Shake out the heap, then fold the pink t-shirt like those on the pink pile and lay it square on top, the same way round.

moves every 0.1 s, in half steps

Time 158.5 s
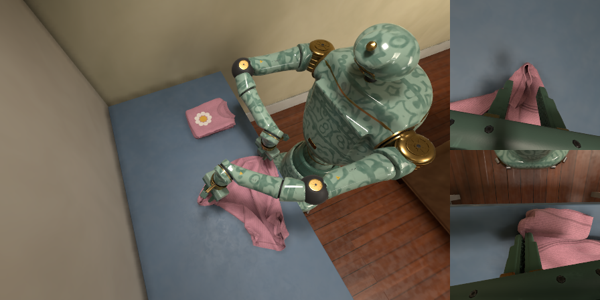C563 R546736361500600500557500418003e518654422 L478724313461591487447490584038e568662298

L524478549504506488500
L524482557504506488500
L524488559502506488500
L522494553502506490500
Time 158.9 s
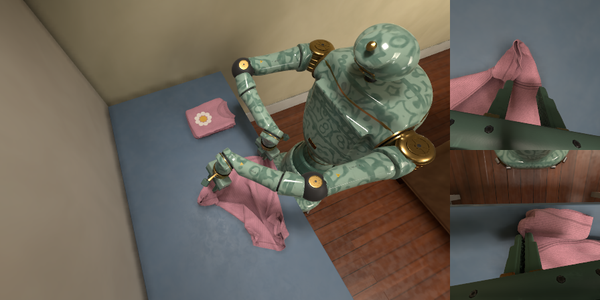C563 R546736361500600500557500418003e518654422 L483721324468594490450492586038e567660300

L519496543502504494500
L513498526502502496500
L508498512
hold
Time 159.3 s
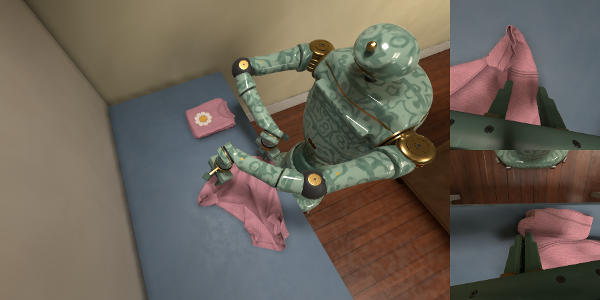C563 R546736361500600500557500418003e518654422 L485721329470595492451492587038e567659301

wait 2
R500498500
Re498504504 L500498500e498496496
R500496500e494508504 L500496500e496500490
Re492508502 Le495506484
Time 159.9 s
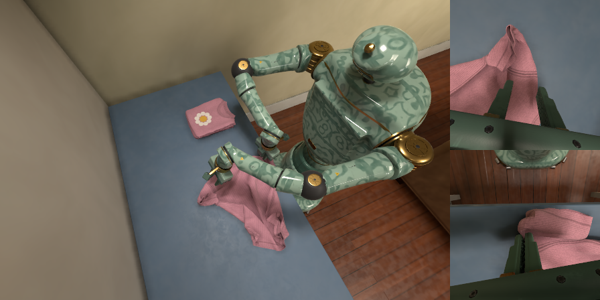C563 R546736361500600500557500418003e518655422 L485721329470595492451492587038e566659301

Re490506500 Le493510482
Re488508500 Le493514480
Re486510498 Le491516480
Re486510498 Le489516478
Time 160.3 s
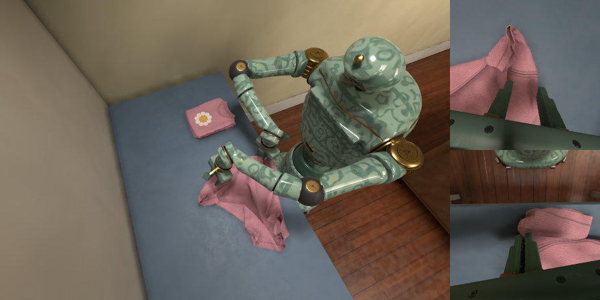C563 R546736360500600500557500418003e515657422 L485721329470595492451492587038e565662297

R502498500e486512498 Le489516480
Re486512498 Le489518482
Re486510498 Le489518482
R502500500e486510496 Le489518482
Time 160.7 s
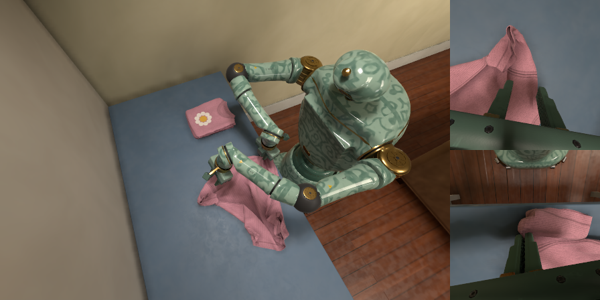C563 R546736361500600500557500418003e512659421 L486721329470595492451492587038e562666293

Re488510498 Le488516486
R502500500e490510498 Le490514490
Re492508498 L502500502e492510492
R502502500 Le494510494
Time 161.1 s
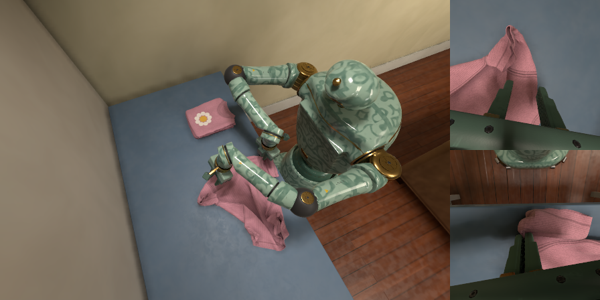C563 R546736361500600500557500418003e510661421 L486721329470595492451492587038e560669290

R500502500 L500502500
hold
hold
hold
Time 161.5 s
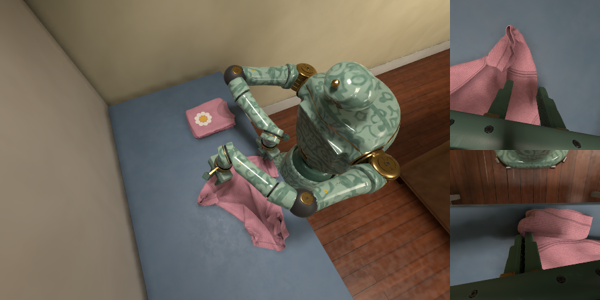C563 R546736361500600500557500418003e510662420 L485721329470595492451492587038e560669290

hold
hold
L494504502500498500497
L486510506498494498500
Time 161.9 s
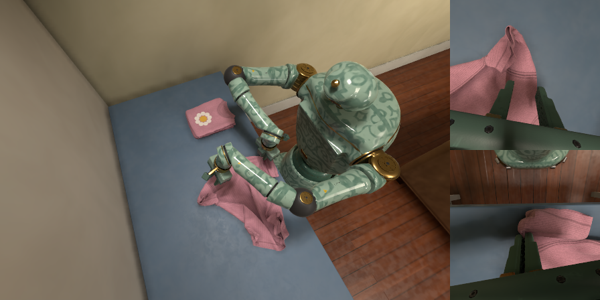C563 R546736360500600500557500418003e510662420 L484721329471595491450492587035e560670290

L478518509498490494500
L472524513498488494500
L472530511496486492500
L474536507496484492500
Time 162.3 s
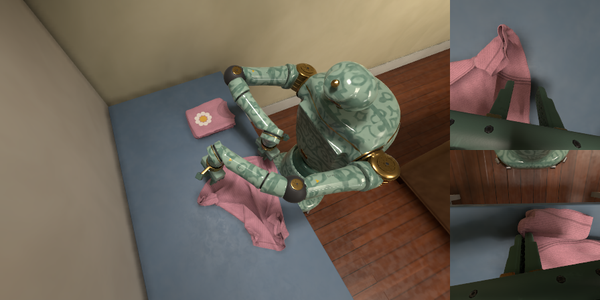C563 R546736360500600500557500418003e510662420 L479727331477597487442497582035e556673302

L480540505496486494500
L486542502498490496500
L492540500498494498500
L494540498
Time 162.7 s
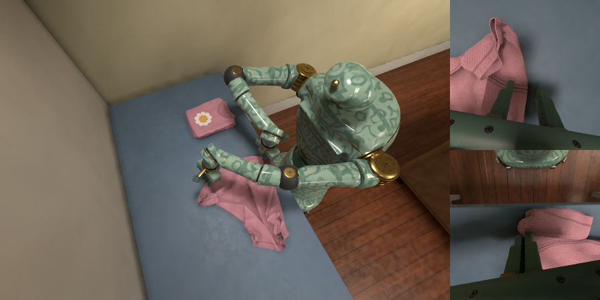C563 R546736360500600500557500418003e510662420 L476736331482597485437500578035e554678314

L496532500
L498524500
L500512500
hold
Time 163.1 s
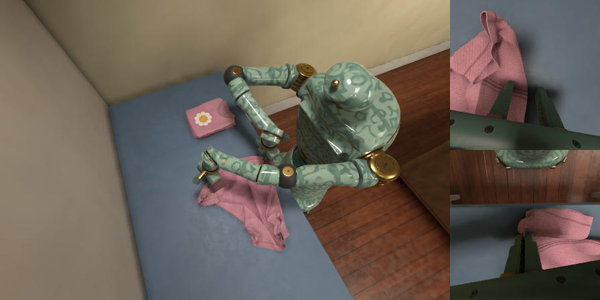C563 R546736360500600500557500418003e510662420 L475740331481597485437500578035e554681317

hold
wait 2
L500502500
L500506498
L500506500
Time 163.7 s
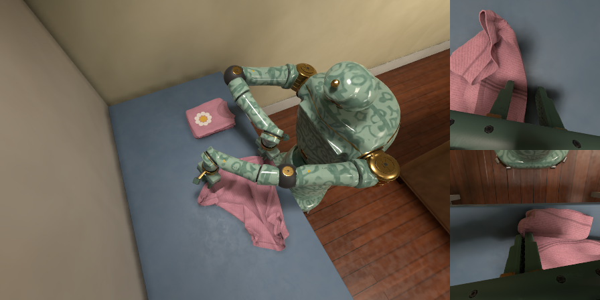C563 R546736361500600500557500418003e510662420 L475741331481597485437500578035e554682317

L500504498
L500506500
hold
L500504500
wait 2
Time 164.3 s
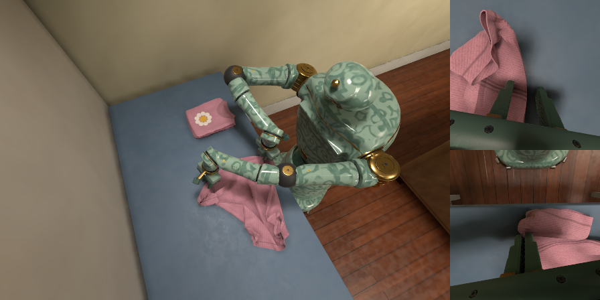C563 R546736361500600500557500418003e510662420 L475741331481597484437500578035e554682318

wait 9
L500504500500500500492
hold
hold
hold
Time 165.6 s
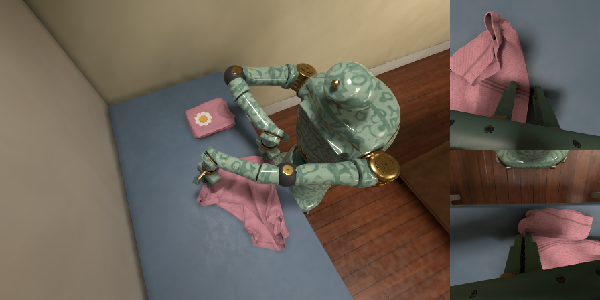C563 R546736361500600500557500418003e510662420 L475741331481597484437501578027e554682318

L500502500502500502492
hold
hold
L500504500
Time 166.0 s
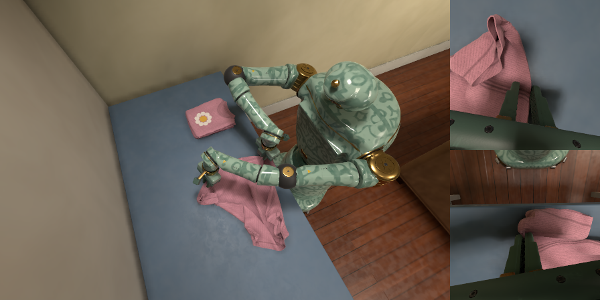C563 R546736360500600500557500418003e510662420 L475741331481597484437500578019e554682317

L500504500500500500490
L502504502500500500490
L502504502500500500495
hold
